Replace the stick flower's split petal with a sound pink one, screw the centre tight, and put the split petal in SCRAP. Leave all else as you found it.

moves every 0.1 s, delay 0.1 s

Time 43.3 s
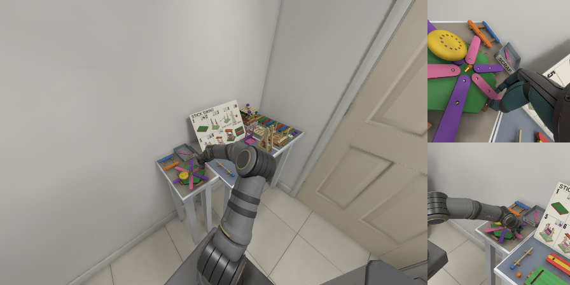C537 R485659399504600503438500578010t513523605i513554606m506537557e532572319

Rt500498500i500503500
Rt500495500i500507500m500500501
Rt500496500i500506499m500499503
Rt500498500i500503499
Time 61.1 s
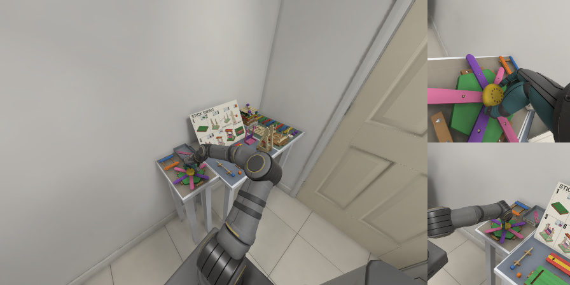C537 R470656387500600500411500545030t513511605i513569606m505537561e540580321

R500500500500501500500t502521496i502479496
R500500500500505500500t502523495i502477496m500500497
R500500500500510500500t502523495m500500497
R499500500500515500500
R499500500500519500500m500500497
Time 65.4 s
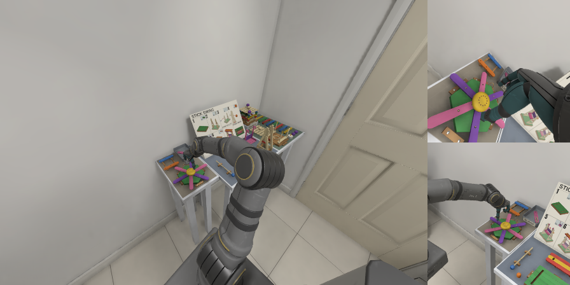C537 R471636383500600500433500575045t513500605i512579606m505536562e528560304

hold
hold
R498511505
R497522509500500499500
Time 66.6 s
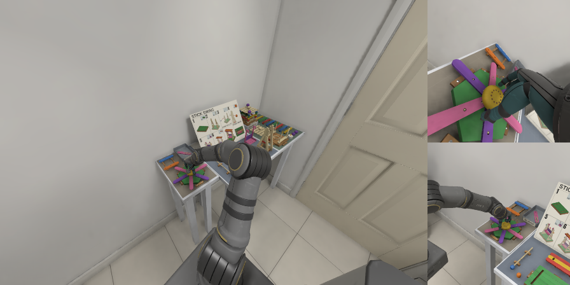C537 R470655386500600500433500575044t513500605i512578606m505536562e526565314

Rt500503500i500496500
Rt500503500i500496500
Rt500503500i500496500
Rt500503500i500496500
Rt500503500i500501500
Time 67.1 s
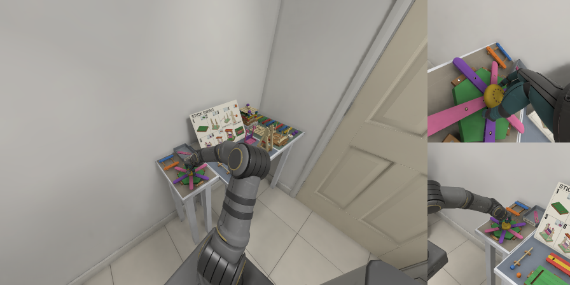C537 R470656386500600500433500575037t513505605i512572606m505536562e526566315

Rt500503500
Rt500503500
Rt500503500
Rt500503500i500501500
Rt500504500
hold
Rt500502500i500497500
Rt501508499i501490500m500500498
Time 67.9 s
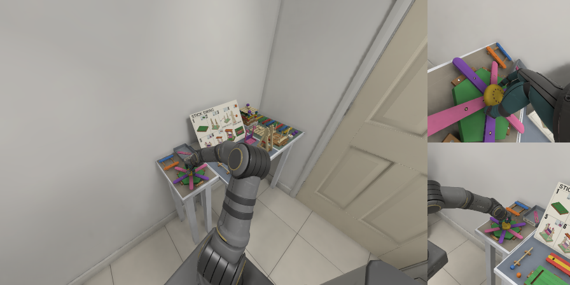C537 R470656386500600500433500575032t513511605i512574606m505536562e526566315

Rt501516497i501482498m500500497
Rt502521496i502479497
Rm500500497
Rt502523495i502478496m500500497
hold
R499500500500501500500m500500497
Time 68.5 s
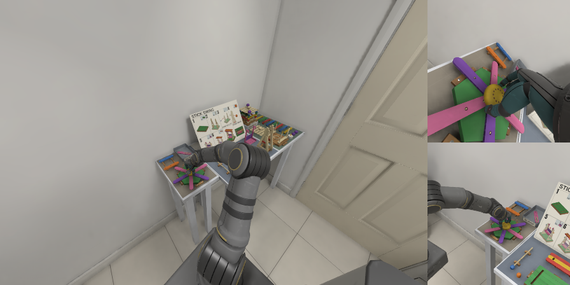C537 R470656386500600500433500575028t513513604i513570605m505536558e526566315

R499500500500504500500
R499500500500507500500
R499500500500510500500m500500498
R500500500500511500500
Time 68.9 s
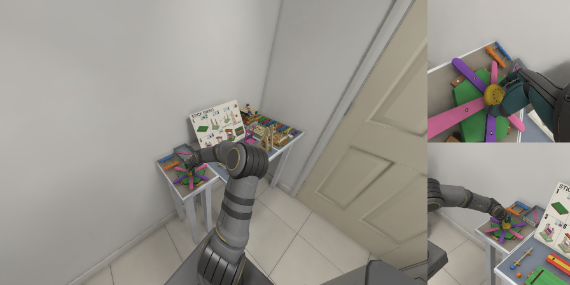C537 R470657386500600500436500577028t511513604i513570605m505537555e523564314

R500500500500511500500
R500500501500511500500t507523495m500501499
R500500501500509500500
R500500500500507500500
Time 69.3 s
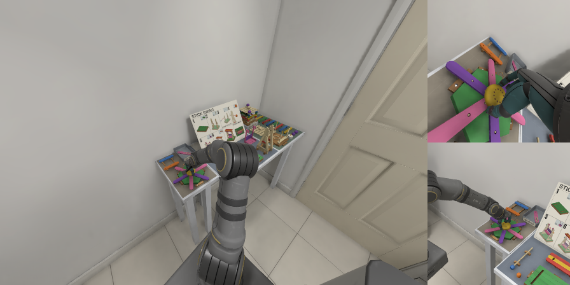C537 R470657386500600500447500585028t509513604i514570605m505537554e516561312

R501500500500505500500
R501500500500504499500t509523495
R500500500500500500500
hold
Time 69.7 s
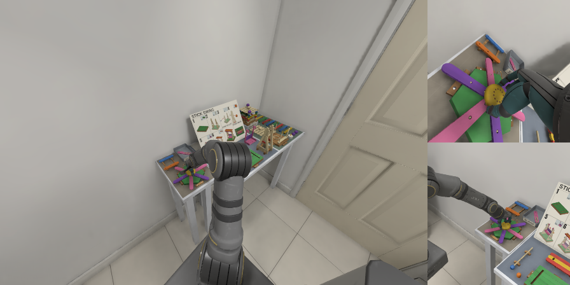C537 R470657386500600500453500588028t510513604i514570605m505537553e512560310

hold
R499500500500500500500
hold
Rt507519497i500482498
Rt503507500i500493500
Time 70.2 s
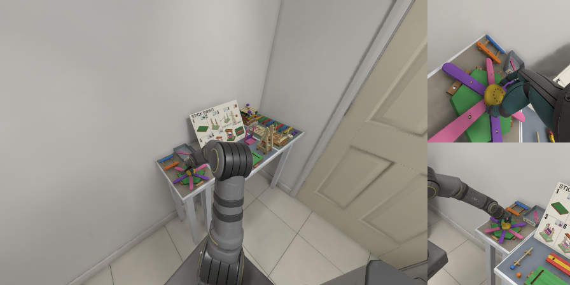C537 R469657386500600500451500587029t511512604i514571605m505537553e513560311

Rt500499500i500501500
Rt500499500i500501500
R500500500t500499500i500502500
Rt501498500i500502500
Rt501494500i500505500m500500501
Rt502488500i500509500m500499504
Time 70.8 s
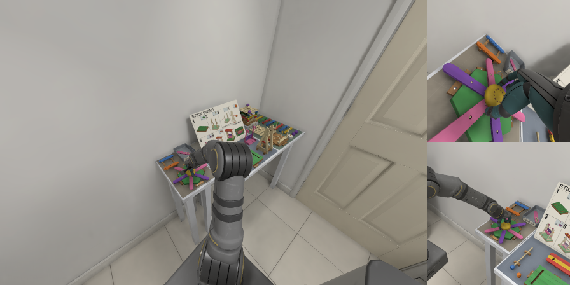C537 R469657386500600500452500588033t510510604i514574605m505537553e513560311

Rt502490500i499506500m500500505
Rt502494500i499502500m500500505
R500499501i499498500m500500505
R500491501m500499504
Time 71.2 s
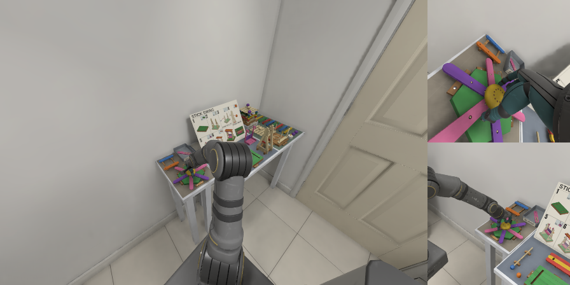C537 R470657386500600500452500588047t512500605i513580605m505537558e513560311

R500481500
R500471499m500500502
R501466497
R502464494
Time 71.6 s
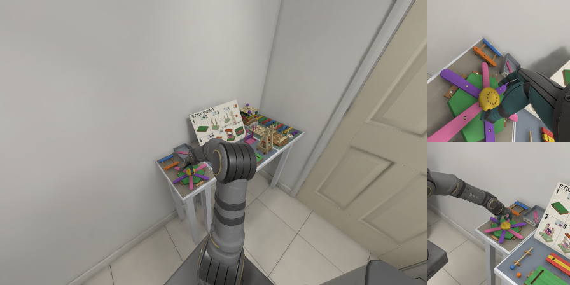C537 R470649386500600500452500588046t513499605i513579605m505536562e515559308

R504464491
R504470490
R504477491
R502487495
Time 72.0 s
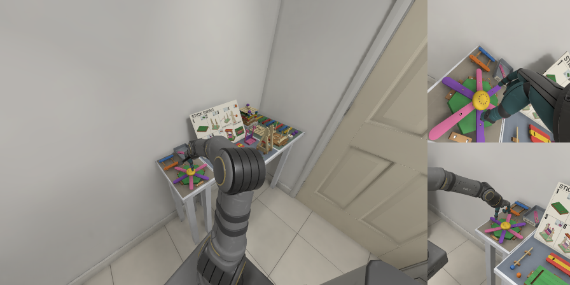C537 R471637382500600500452500588046t513499605i513579605m505537563e516555299

hold
hold
hold
R500500500
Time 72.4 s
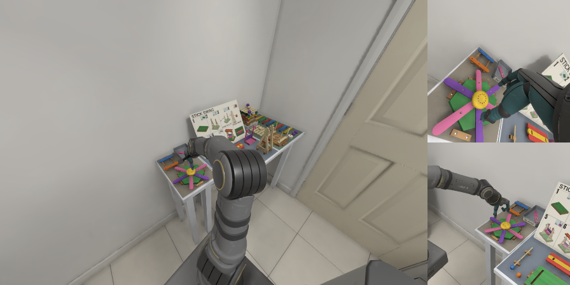C537 R471634381500600500452500588046t513499605i513579605m505537563e515554296

hold
hold
hold
hold
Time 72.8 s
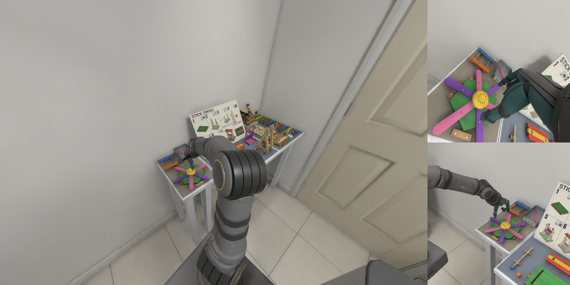C537 R471634381500600500452500588046t513499605i513579605m505537563e515554295

hold
hold
hold
hold
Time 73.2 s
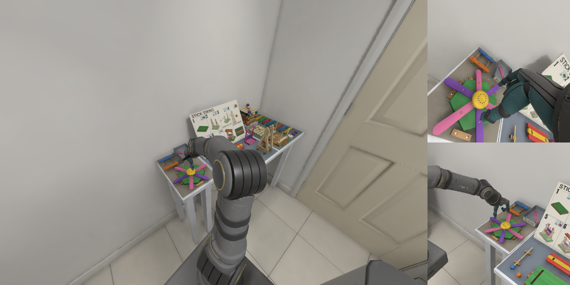C537 R471634381500600500452500588046t513499605i513579605m505537563e515554295

done
